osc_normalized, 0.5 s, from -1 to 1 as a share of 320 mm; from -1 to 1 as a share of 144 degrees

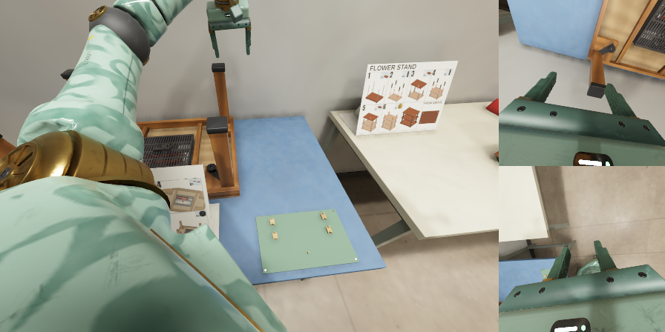R 551 -391 357, 20 -4 -98, -49 -87 -6, 45. L 561 571 371, 20 19 -96, -80 59 -6, 91. Base. Head 48 50. Camera 172 58 546, 43 48 -77, 74 -67 0

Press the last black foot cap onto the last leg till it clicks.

[0.000, 0.000, 0.000, 0.000, 0.000, 0.000, 0.18, -0.018, -0.438, 0.095, -0.037, -0.003, -0.006, -0.96, 0.000, 0.000, 0.000, 0.000, 0.000]
